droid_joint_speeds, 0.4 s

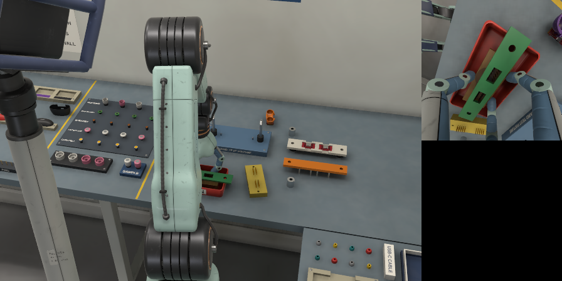R joints 10 16 121 3 32 7, 370 -74 27, -1 0 -100, 94 -34 -1, 60, tips 0 -41 147, 32 18 146, -32 18 146. Torso joints 192. Base. Camera -628 -8 1002, 76 -7 -65, -12 -99 -2

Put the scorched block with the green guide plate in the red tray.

[0.00, 0.00, 0.00, 0.00, 0.00, 0.00, 0.58, 0.000, -0.025, 0.004, 0.004, 0.016, 0.003, -0.006, 0.014, 0.003, 0.000, 0.000, 0.000, 0.000]
